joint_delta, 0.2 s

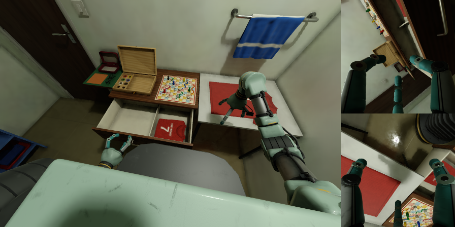R joints 44 25 -28 87 110 -157 5, 536 -259 306, 0 0 -100, 0 100 0, 142, tips 0 -82 147, 71 41 147, -71 41 147. L joints -51 17 7 133 -5 -17 32, 284 307 273, 94 1 -35, -35 0 -94, 60, tips 0 38 146, 34 -19 147, -33 -19 147. Torso joints 421. Base. Head 10 55. Camera 94 12 863, 56 10 -82, 17 -98 0

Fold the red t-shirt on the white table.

R464461555483419504442500 L501498500498502502495501t500500500i500500500m501500500 T524 B500500500
